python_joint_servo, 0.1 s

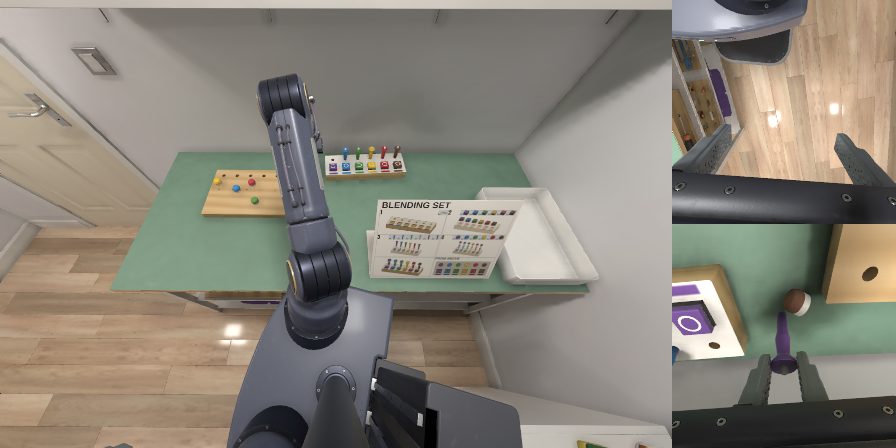R joints 52 41 -23 80 14 15 -5, 288 -760 895, 14 -45 -88, 95 31 0, 26. L joints -7 -8 7 127 -20 67 23, 279 208 1109, 0 0 -100, 0 100 0, 110. Torso joints 591. Base. Head -75 60. Camera -11 -67 1588, 13 -48 -87, -97 -26 0
right.servo_j([0.914, 0.718, -0.398, 1.388, 0.239, 0.264, -0.089])
right.gripper.move(0.026)
left.servo_j([-0.127, -0.139, 0.119, 2.224, -0.351, 1.168, 0.401])
left.gripper.move(0.110)
torso.move(0.591)
base.move(0.000, 0.000, 0.000)
head.move(-1.309, 1.045)

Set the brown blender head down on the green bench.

right.servo_j([0.908, 0.658, -0.412, 1.391, 0.226, 0.319, -0.095])
right.gripper.move(0.016)
